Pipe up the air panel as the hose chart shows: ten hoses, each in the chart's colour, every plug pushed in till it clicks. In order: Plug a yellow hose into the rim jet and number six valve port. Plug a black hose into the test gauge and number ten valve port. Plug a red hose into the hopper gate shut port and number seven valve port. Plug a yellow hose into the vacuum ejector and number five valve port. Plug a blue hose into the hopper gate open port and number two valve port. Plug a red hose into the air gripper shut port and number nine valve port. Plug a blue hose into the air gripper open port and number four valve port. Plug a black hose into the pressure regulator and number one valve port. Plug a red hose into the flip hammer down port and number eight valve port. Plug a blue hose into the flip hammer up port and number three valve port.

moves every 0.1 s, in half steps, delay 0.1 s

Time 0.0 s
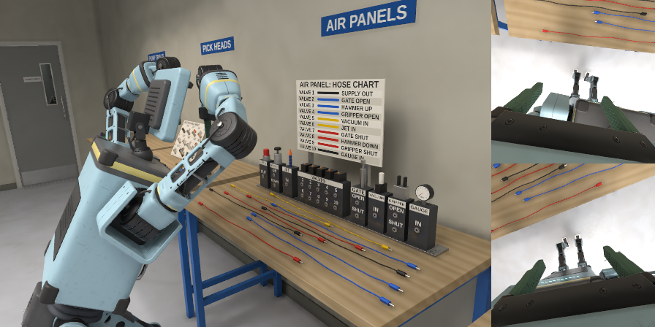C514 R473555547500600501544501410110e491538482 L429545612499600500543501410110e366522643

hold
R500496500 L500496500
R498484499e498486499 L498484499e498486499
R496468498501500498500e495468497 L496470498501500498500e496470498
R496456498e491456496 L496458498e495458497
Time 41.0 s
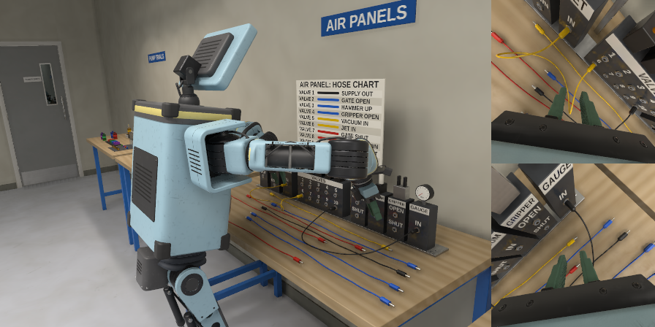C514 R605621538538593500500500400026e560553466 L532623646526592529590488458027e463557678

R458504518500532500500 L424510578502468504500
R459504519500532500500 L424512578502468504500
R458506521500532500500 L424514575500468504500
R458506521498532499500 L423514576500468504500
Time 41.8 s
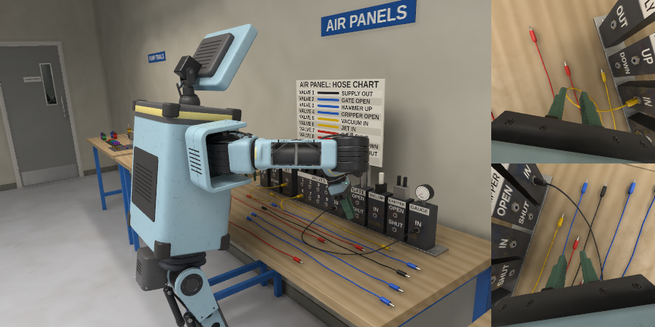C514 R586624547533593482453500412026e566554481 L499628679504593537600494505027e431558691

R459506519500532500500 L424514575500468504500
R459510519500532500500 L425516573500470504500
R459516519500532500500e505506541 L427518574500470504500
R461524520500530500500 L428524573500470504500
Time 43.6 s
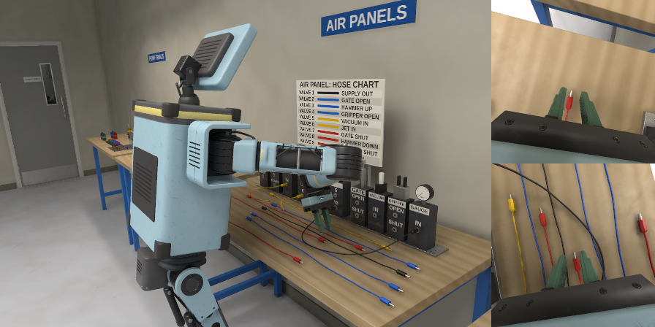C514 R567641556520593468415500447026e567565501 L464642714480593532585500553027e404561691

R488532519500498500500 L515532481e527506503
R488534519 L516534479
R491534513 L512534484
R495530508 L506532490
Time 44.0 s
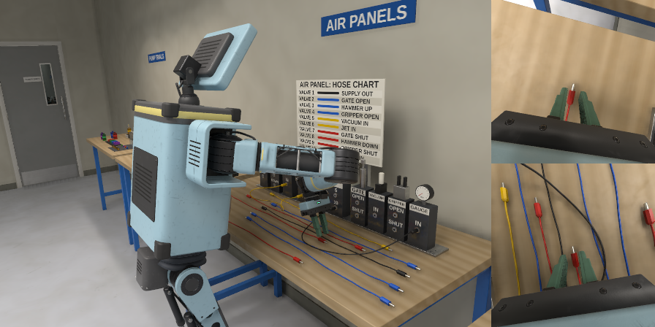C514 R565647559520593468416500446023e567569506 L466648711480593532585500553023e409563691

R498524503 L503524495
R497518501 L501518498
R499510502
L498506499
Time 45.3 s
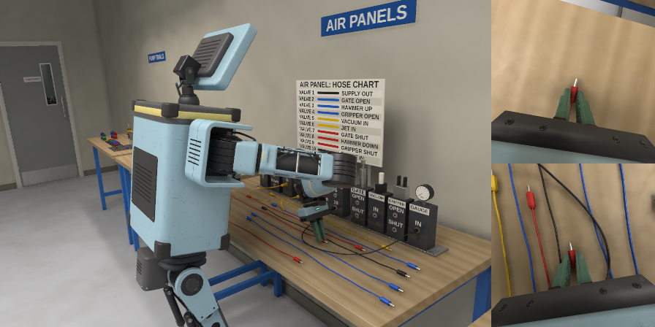C514 R564652561521593468416500446012e566572508 L467654709479593532585501553012e412565691

R507434504500494500500 L512432493501506498500
R505416503500492500500 L516412486500508500500
R507410507500488500500 L523404479499512502500
R511412509499484502500 L531406474499516502500
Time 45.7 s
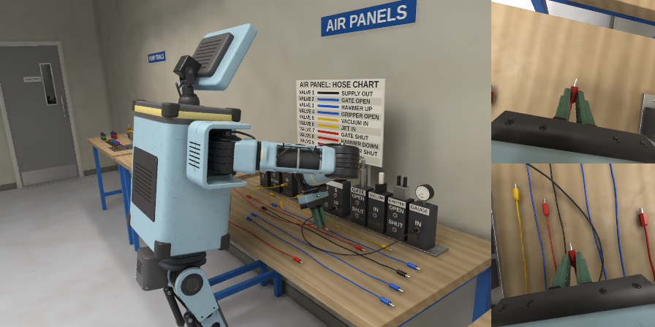C514 R565637561522593470419501441012e567565506 L470638707482593533588500548012e409561691

R516418512499478502500 L546414465500522500500
R521430516500472500500e504454498 L558426454500528500500e536474504
R523448519500468500500 L568446446500532500500e550476503
R523466519500464500500 L572464444499534502500
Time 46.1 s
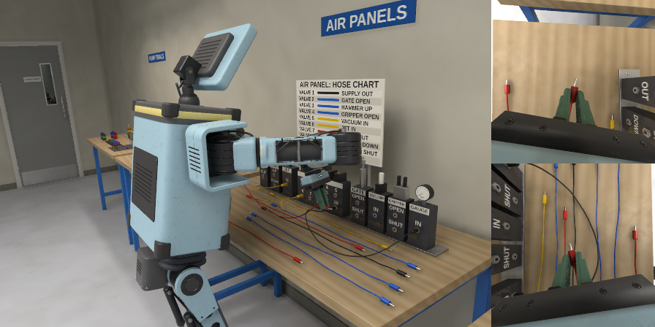C514 R568620564527593474431500427012e568555504 L481620698489593536595500531012e412555692

R525478521500464500500 L574476443500536500500
R525488521500464500500 L574488440500538500500
R522490521500462500500 L572490439500538500500
R520492517500462500500 L570490438500536500500
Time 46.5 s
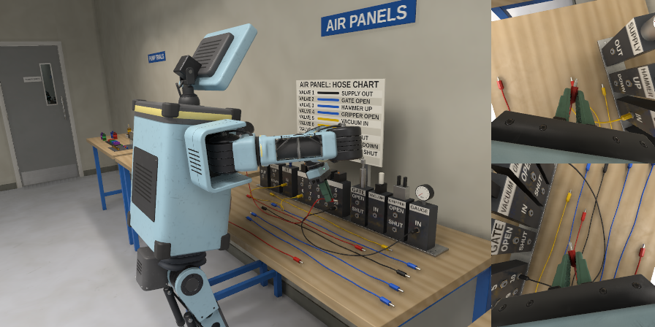C514 R574616569533593483454500411012e568551504 L497616685498593537600500504012e425553691

R518492516502464501500 L570492438500536500500
R516494515502464501500 L569494437500536500500e564492486
R515494514500464500500 L564496437500536500500e560490484
R513496513500462500500 L562496435500536500500
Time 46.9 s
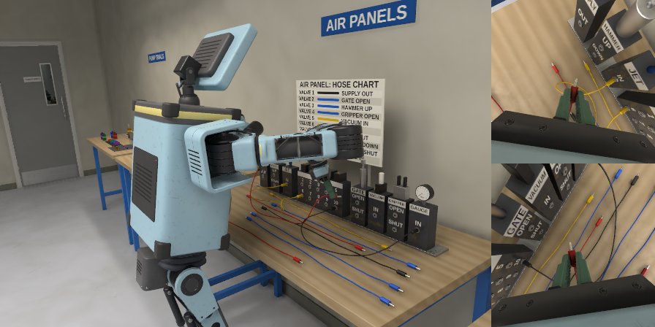C514 R577614572537593493480500402012e568550502 L512614672508593537597501476012e439552689

R511496512500462500500 L561496434498536499500
R510500511500464500500 L559498433498536499500
R510500511502464501500 L558500431500538500500
R507500512502464501500 L558500431500538500500
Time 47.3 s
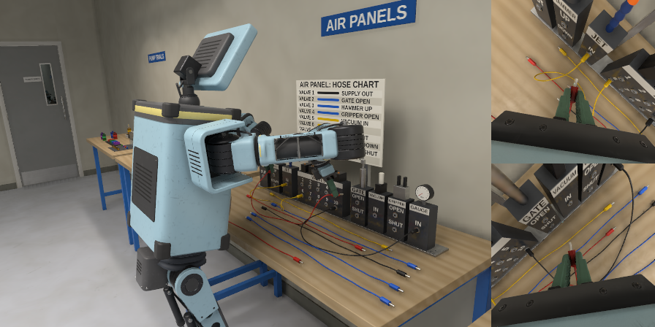C514 R580613575538593503508500400012e568549498 L525613657518593533587500451012e452551684

R508500510500464500500 L558502431500536500500
R508506510500464500500 L559506433500536500500
R513520513500464500500 L562520435498536499500
R518534516500464500500 L565536442498534499500
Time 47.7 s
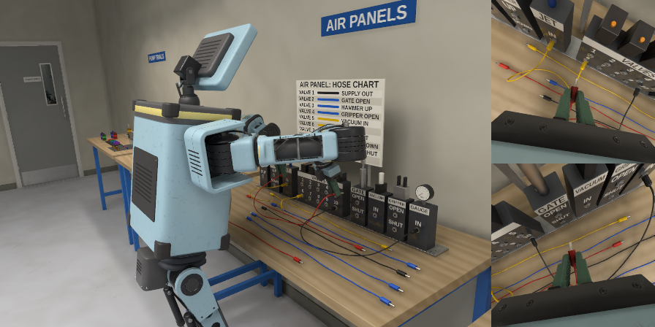C514 R582614577535593513535500406012e568550495 L538614642526593526570501429012e464552678

R523550519502472501500 L559554459500528500500
R526560519502482501500 L551566480501520498500
R524568518500488500500e502526523 L541576495501512498500
R524570518 L533578507
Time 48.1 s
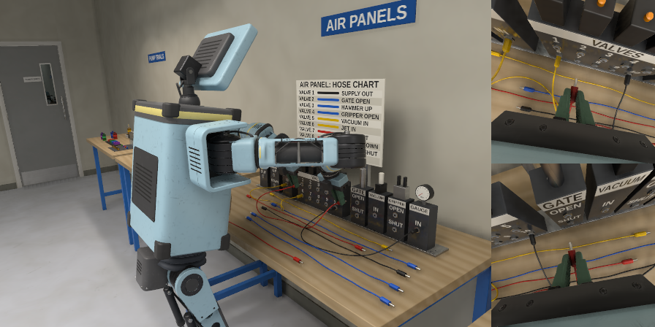C514 R587626581532593520552500415012e568555495 L550627635531593521555500417012e473558670

R524566518500498500500 L527574513498502499500
R522560514 L524566515
R515544510 L516550512
R508526505 L509532508
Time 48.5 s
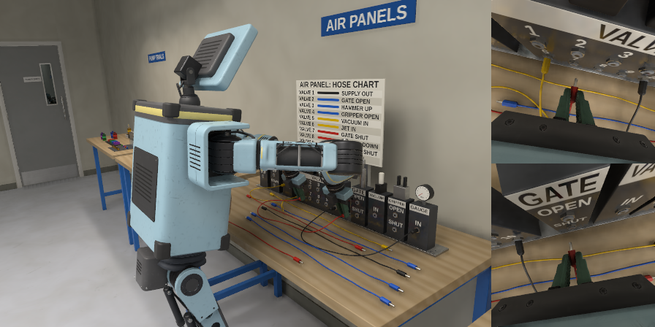C514 R592640585531593520554500416012e568561501 L556642637531593520554500416012e477567666

R503512502 L504514505
hold
hold
R500500500
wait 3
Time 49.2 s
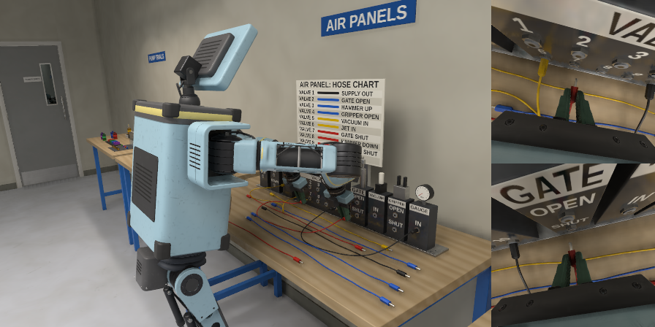C514 R593642585531593520554500416012e568564503 L557645638532593520554500416012e477570664

R510500499 L504498509
R520500498 L507498519
R522500502 L509498520
R518500505 L509500515
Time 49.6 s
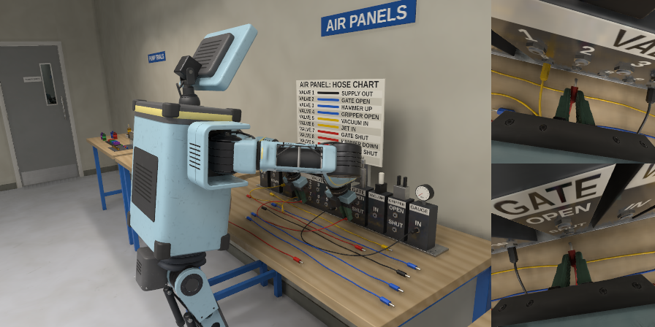C514 R596642585531593520554500416012e568564503 L558645640531593520554500416012e477570665

R514500504 L510498511
R511500505 L510500506
R510498506 L510500506
R510500506 L508500505
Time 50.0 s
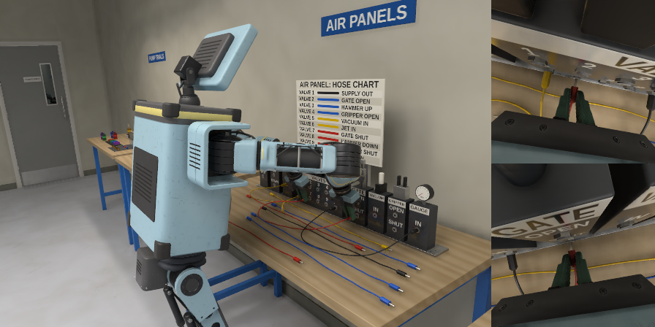C514 R599642586531593520554500416012e568564504 L560644643532593520554500416012e477569664

R508500505 L508500505
R507500504 L508500505
hold
hold
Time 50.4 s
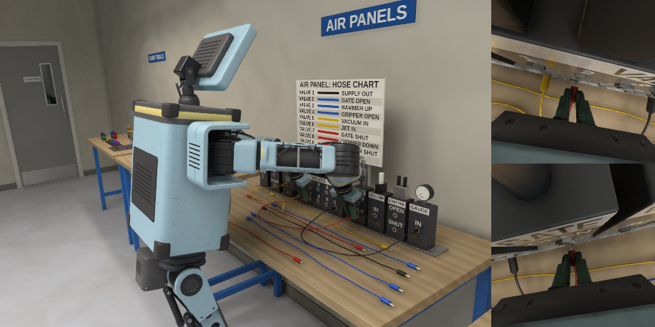C514 R600642587531593520554500416012e568564506 L561645643531593520554500416012e478570663

R512500508 L510500506
R517500511 L517500511
R519500512 L519500512
R520500513 L520500513
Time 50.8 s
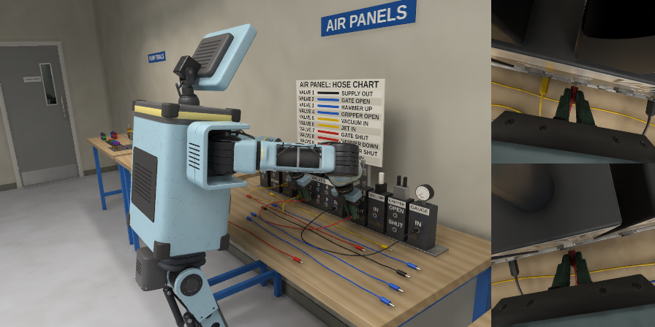C514 R601642588531593519554500416012e567564507 L562644644531593520554500416012e479570663

R522500514 L522500514
R522500514 L520500513
L517500511502500497500
R519500512
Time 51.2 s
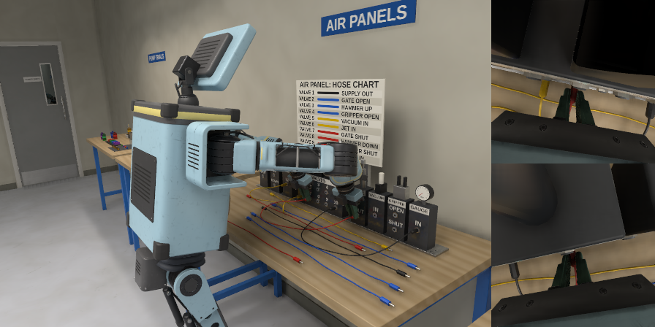C514 R602642588530594519554500416012e567565509 L563644644530593519554500416012e480570661

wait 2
R510500506 L510500506
R503500502 L503500502
R500500500 L500500500
R498500499 L498500499
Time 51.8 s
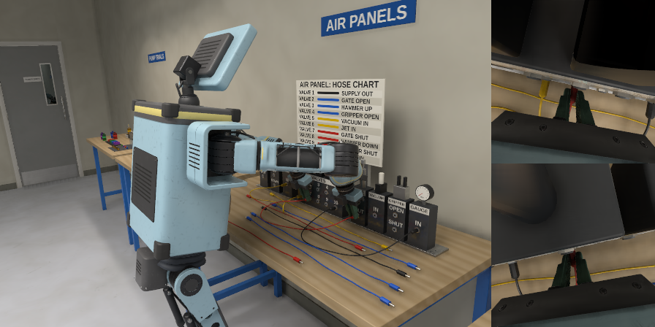C514 R602642588531593519554500416012e567564508 L563645644531593520554500416012e479570662

R498500499
hold
hold
hold
R497500498500498500515 L498500499500500500514
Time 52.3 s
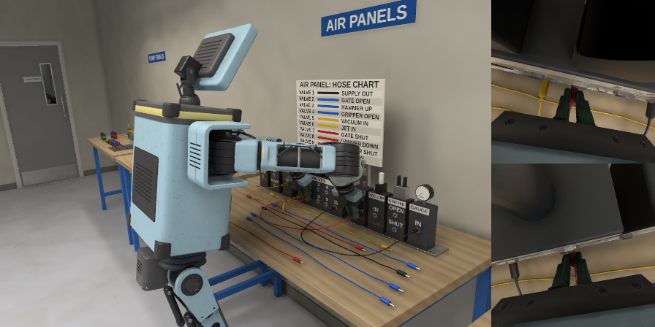C514 R602642588531593520554500416012e567564507 L563645644532593520554500416012e479570663

hold
R498498499500500500500
hold
R499496502 L498496499
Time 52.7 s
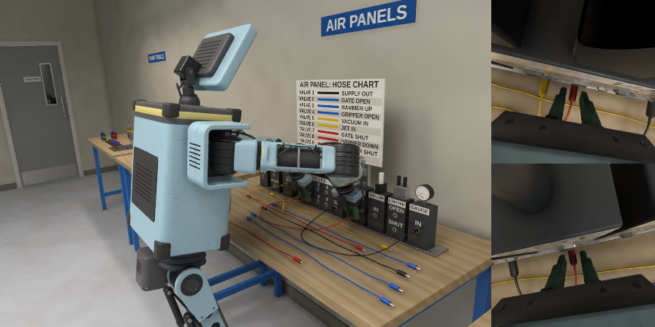C514 R601642588531593520554500416027e567564506 L563645644532593520554500416026e479570663

R493486496 L492482495
R483468489 L481464488
R472446480 L468440480
R463432472500502500500 L457424475500498500500
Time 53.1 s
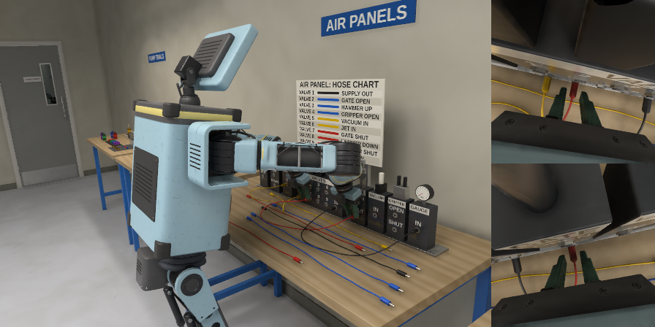C514 R599639587531593520554500416027e568562504 L561641643532593520554500416026e478568665

R461428461500510500500 L447420483500490500500
R466436452500522500500 L438428496499482502500e472452529
R481458448499530502500 L444454514499472502500
R495482449499536502500 L453480529500466500500
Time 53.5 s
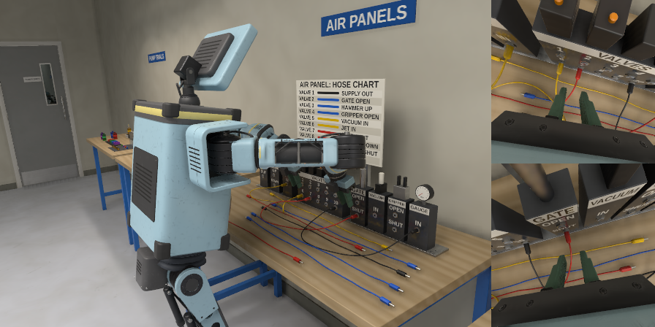C514 R592624579533592518547500412027e568555494 L550624640530593522560500420026e472558671

R502498452499538502500e498492480 L457496537499464502500
R509496456498538499500 L463496540499466502500
R514496456498538499500 L466498542500466500500
R515500458500538500500 L468500543500464500500
